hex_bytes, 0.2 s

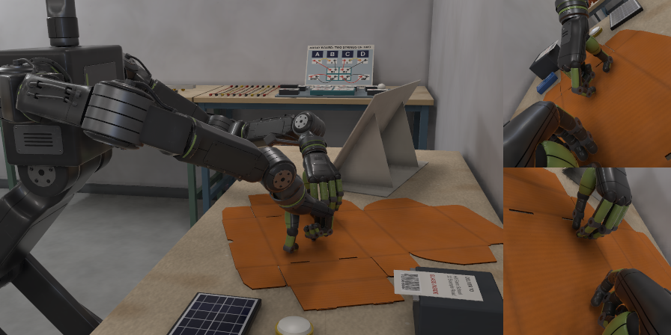R 100 434 1009, 4 100 3, 68 -5 74, 28, tips 18 17 107, 16 77 107, 6 44 74, -10 40 66, -21 39 60. L 140 414 1165, 3 98 -18, -12 18 98, 8, tips 16 -36 124, 21 -58 125, 4 -58 125, -13 -59 122, -28 -61 109. Base. Camera 434, -1 25 97, 100 2 0

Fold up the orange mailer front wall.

7FB7FA7FC800800800AE1800800800800800800800800800800800800800800800800800800800800800C69800800800800800800800800800800800800800800800800800800
